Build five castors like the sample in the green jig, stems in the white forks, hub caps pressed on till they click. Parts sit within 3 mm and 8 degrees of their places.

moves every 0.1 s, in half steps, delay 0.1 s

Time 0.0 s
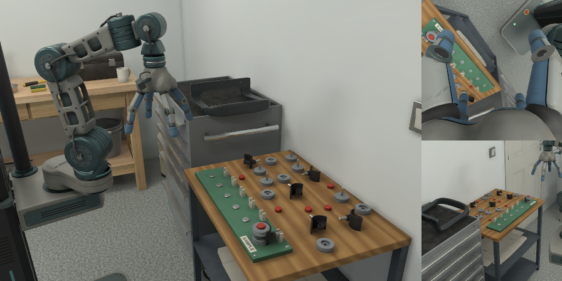C523 R460588497500600500451500587160t500407658i593500658m500593658r407500658e391545507

hold
B500500497
B500500490
B500500478
B500500467
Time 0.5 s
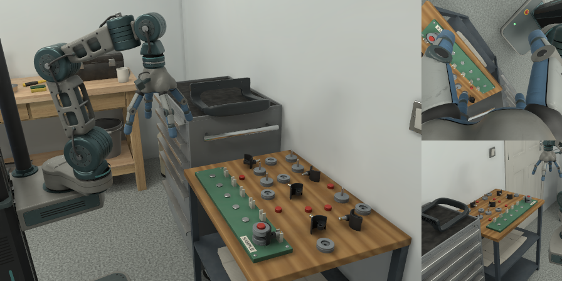C523 R459588495500600500452500588160t500407658i593500658m500593658r407500658e391545506

B500500458
R498500498 B500500450
B500500441
B500500435
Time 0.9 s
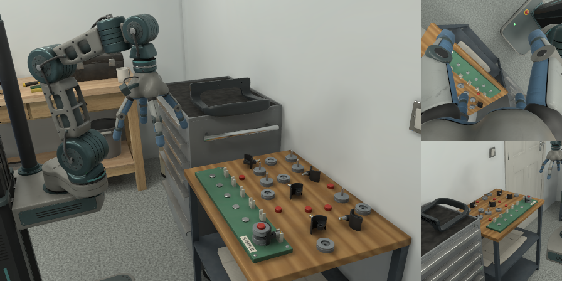C523 R454588481500600500465500594160t500407658i593500658m500593658r407500658e389545502

B500500430
B500500426
B500500422
B500500421
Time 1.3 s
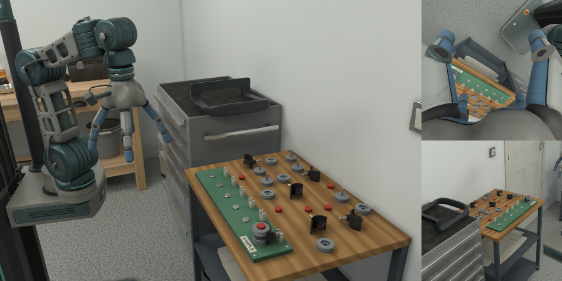C523 R443588461500600500486500599160t500407658i593500658m500593658r407500658e384545496

B500500422
B500500423
B500500426
B500500431
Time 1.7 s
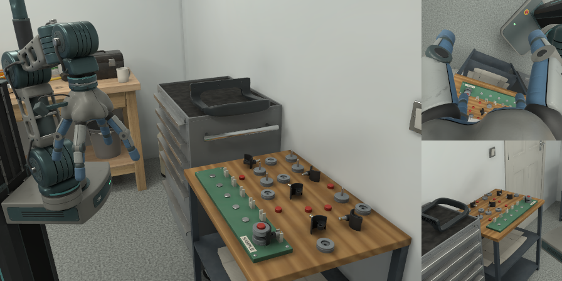C523 R426588442500600500510500600160t500407658i593500658m500593658r407500658e377545490

B500500437
B500500444
B500500452
B500500461
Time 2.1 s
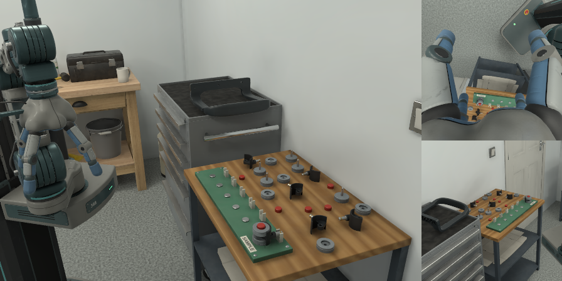C523 R411588431500600500526500596160t500407658i593500658m500593658r407500658e370545486

B500500471
R502500500 B500500481
B500500492
B507500498
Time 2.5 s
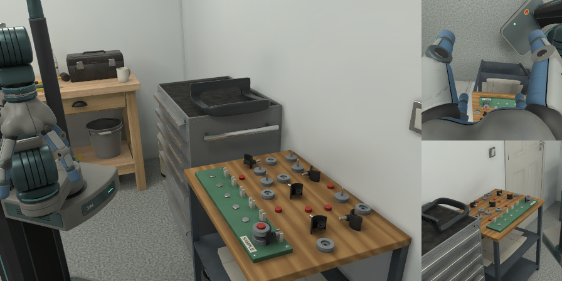C523 R403588426500600500536500593160t500407658i593500658m500593658r407500658e367545485

B521500501
B536500501
B546500501
B550500501
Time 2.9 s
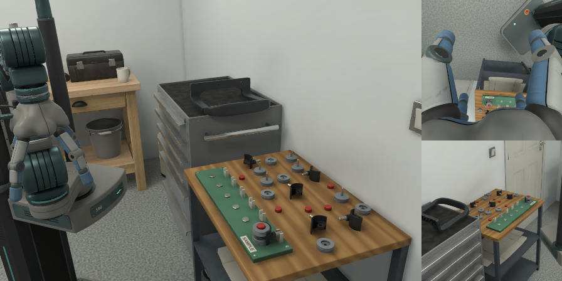C523 R413588422500600500536500593160t500407658i593500658m500593658r407500658e375545482

B547500501
B537500500
B522500500
B508500502
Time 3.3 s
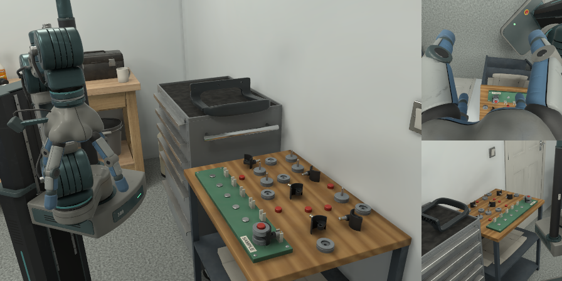C523 R431588416500600500536500593160t500407658i593500658m500593658r407500658e393545475

B504500510
B508500523
R506500501 B514501537
R506500501 B518501548
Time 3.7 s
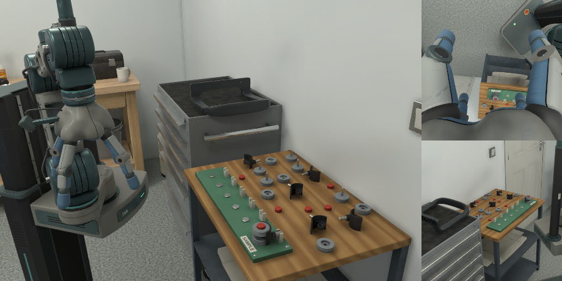C523 R435588417500600500533500594160t500407658i593500658m500593658r407500658e398545474

B522501556
R502500500 B525502563
B527502570
B528502572
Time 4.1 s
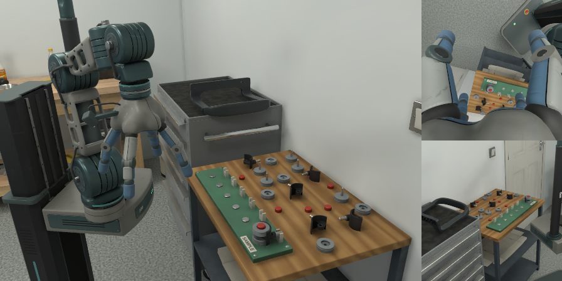C523 R464588426500600500513500599160t500407658i593500658m500593658r407500658e413545474

B529502573
B530502574
B529502572
B527502567
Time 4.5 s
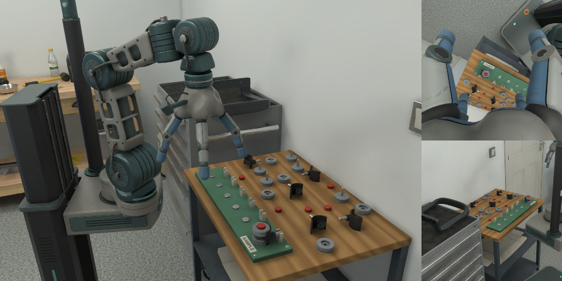C523 R490588440500600500494500600160t500407658i593500658m500593658r407500658e433545479

B524502559
B520501550
B516501540
B512501530
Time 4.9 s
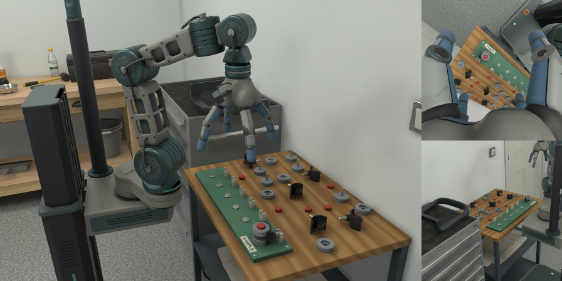C523 R514588460500600500474500596160t500407658i593500658m500593658r407500658e449545485

R498500498 B507501518
hold
hold
hold
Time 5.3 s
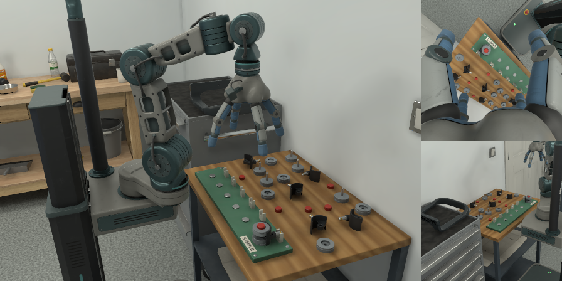C523 R519588465500600500469500595160t500407658i593500658m500593658r407500658e454545488

hold
R504492511500502500500t500508500i492500500m500492500r508500500 B500500500
R506488523500504500500t500512500i488500500m500488500r512500500
R514498541500506500500t500511500i489500500m500489500r511500500
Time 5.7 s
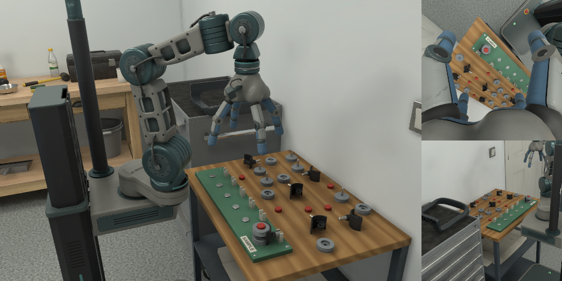C523 R518587466500600500470500595160t500408658i592500658m500592658r408500658e454545488

R514510551500508500500t500511499i490500499m500490499r510500499
R513512545500508500500t500511500i489500500m500489500r511500500
R509510532500506500500t500511500i489500500m500489500r511500500
R506510523502504500500t500512500i488500500m500489500r511500500
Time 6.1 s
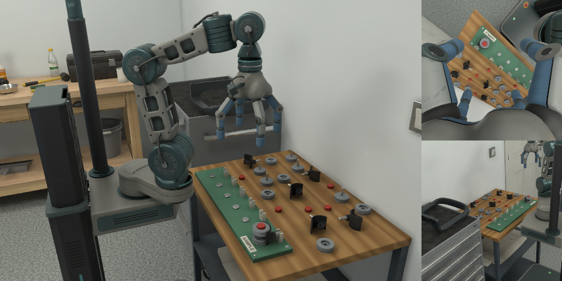C523 R521588475500600500475501597134t500424657i578500658m500578658r422500658e454545491

R507510521502504500500t500512500i489500500m500489500r511500500
R507510521500504500500t500511500i489500500m500489500r511500500
R507510521500504500500t500512500i489500500m500489500r511500500
R507510521500504500500t500512500i489500500m500489500r511500500
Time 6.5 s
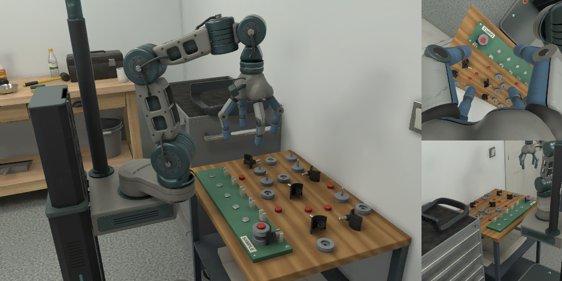C523 R523591480500600500479500598104t500440658i563500658m500563658r437500658e455545492

R507510521500504500500t500512500i489500500m500489500r511500500
R507512521500506500500t500512500i488500500m500488500r512500500
R507512521500506500500t500507500i488500500m500488500r512500500
R507512521500504500500t500506500i489500500m500488500r512500500
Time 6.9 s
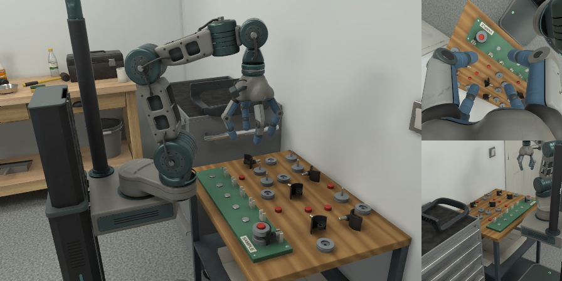C523 R524593484500600500482500598076t500455658i550500658m500550658r450500658e455546493

R507510521500504500500t500504500i494500500m500494500r506500500
R507510521500506500500t500502499i498500499m500498499r502500499
R507512521500506498500t500506499i492500498m500493498r507500498
R507512521502506498500t500501500i498500500m500498500r502500500
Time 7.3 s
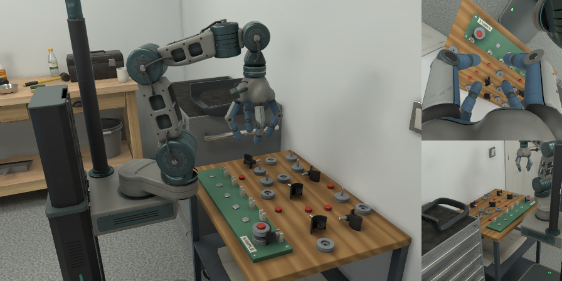C523 R526595489500600499486501599064t500459657i542500658m500542658r458500658e456546494

R504512523502504500500
R508514526500506500500t500498501
R511518534500508500500
R516528551500514500500t500499500
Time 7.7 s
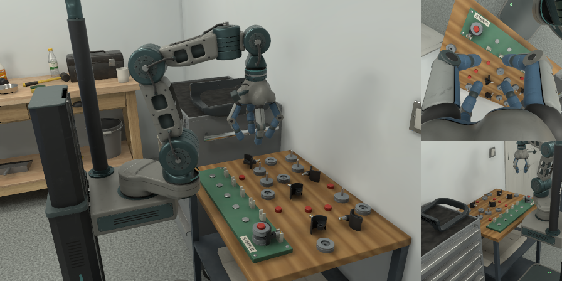C523 R527598494500600500491500600061t500460658i540500658m500540658r460500658e456546494

R521540570500518500500
R525548585500524500500
R526550591500526500500
R527552594500526500500
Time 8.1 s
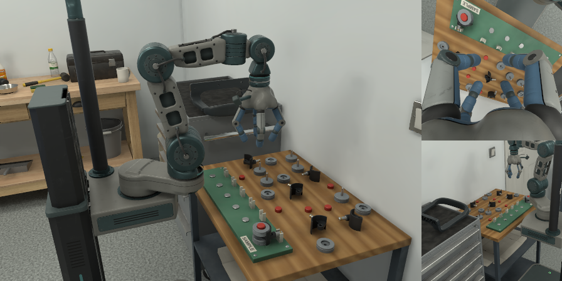C523 R531606507500600500503500600062t500460658i540500658m500541658r459500658e460546498

R529554594500526500500
R529552594502526498500
R527552594502524498500
R528556592502524498500
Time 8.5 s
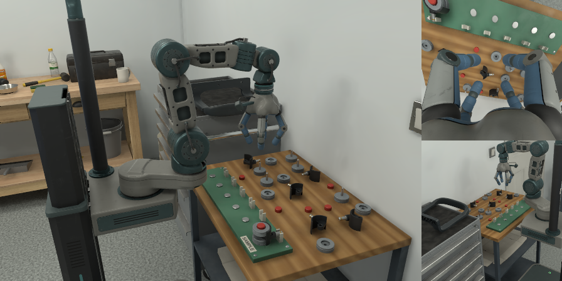C523 R537617527499600499522501598062t500460658i540500658m500541658r459500658e469544506

R528560592502522500500
R525566585502518498500
R524574579500516498500
R521584568500514498500
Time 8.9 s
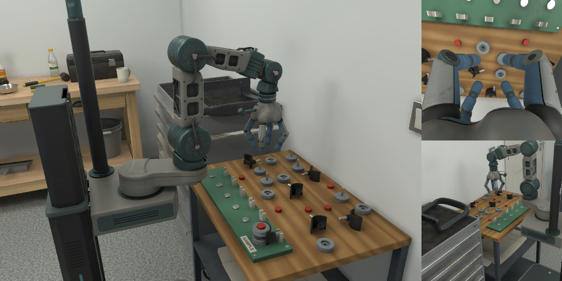C523 R544632548500600500538500592062t500460658i540500658m500541658r459500658e481544517

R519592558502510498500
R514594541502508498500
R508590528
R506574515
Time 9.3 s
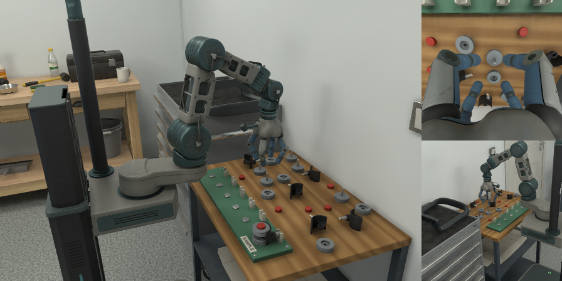C523 R547651559500600499545501589062t500460658i540500658m500541658r459500658e493546528

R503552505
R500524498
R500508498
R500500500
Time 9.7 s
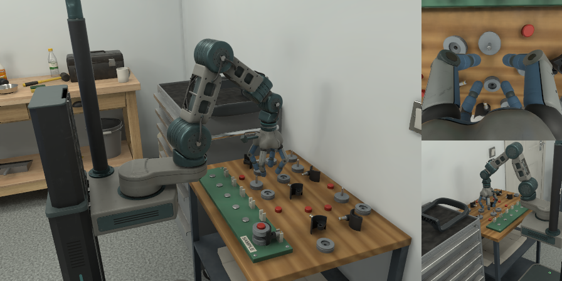C523 R547660560500600500545500589062t500460658i540500658m500541658r459500658e499549533

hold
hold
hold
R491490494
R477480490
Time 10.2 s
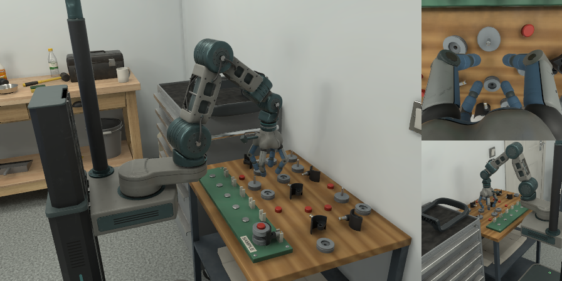C523 R547660560500600500545500589062t500460658i540500658m500541658r459500658e499549533

R458484483
R447498479
R455512480
R472518487500500502500
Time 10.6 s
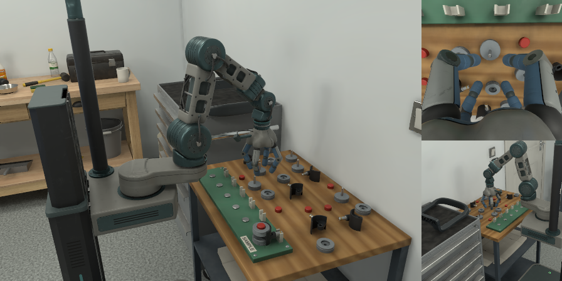C523 R540658557501600500545500589062t500460658i540500658m500541658r459500658e492546529

R487514494
hold
hold
hold
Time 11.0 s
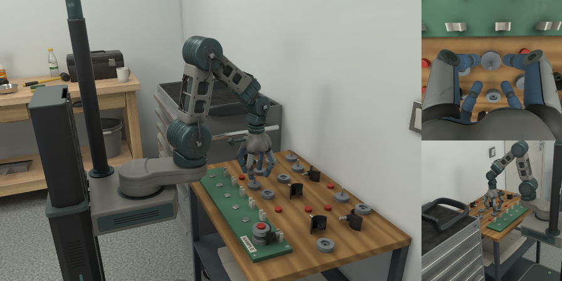C523 R536661555500600500545500589062t500460658i540500658m500541658r459500658e491546528

hold
R498512500
R494526497
R492534497
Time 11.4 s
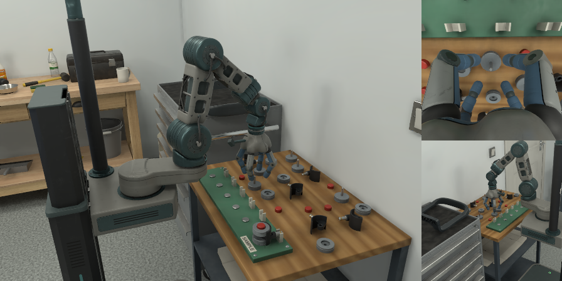C523 R536662555500600500545500589062t500460658i540500658m500541658r459500658e492546528

R494534497
R498536500
R500536500
R500532500
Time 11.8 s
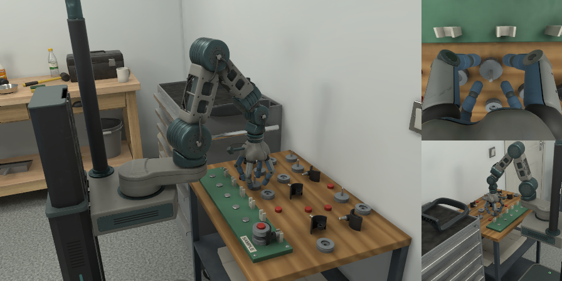C523 R535670555500600500545500589062t500460658i540500658m500541658r459500658e496548531

R498526500
R498516500
hold
hold
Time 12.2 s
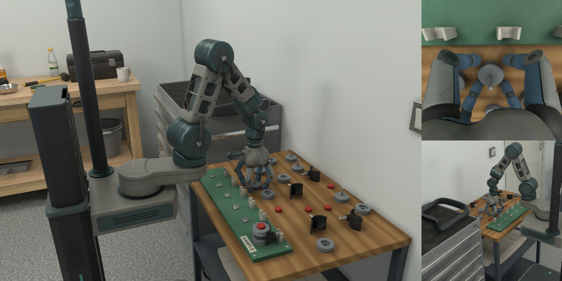C523 R535674555500600500545500589062t500460657i540500658m500540658r460500657e500549534

Rt500505500i495500500m500495500r505500500
hold
Rt500505500m500495500
Rt500505500i494500500m500495500r505500500
Rm500495500r505500500
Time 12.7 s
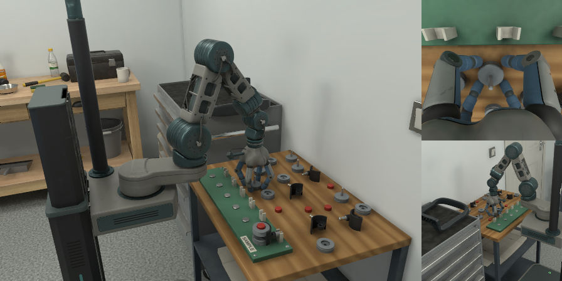C523 R535674555500600500545500589053t500464657i537500658m500537658r463500658e500549534

Rt500504500r505500500
Rt500508497i487500495m500487495r514500495
Rt500514494i478500491m500478491r523500491
R500502500t500514494m500478491
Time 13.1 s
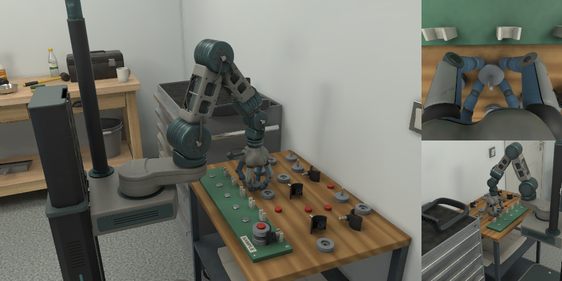C523 R535674555500600500545500589045t500468657i531500657m500532657r467500657e500549534

R498486500t500512496i484500494m500481493r519500493
R499468494t500511496m500482493r518500493
R494450475500502500500
R489442454t500510496i485500494m500483493r517500494
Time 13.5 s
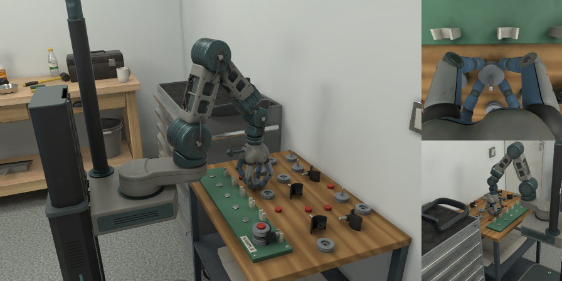C523 R534671554500600500545500589043t500469657i530500656m500532657r467500657e497548532

R483448428500502500500
R480462412500504502500i486500494
R477476403500504502500e452494423
R476486399500504500500r516500494e459496418
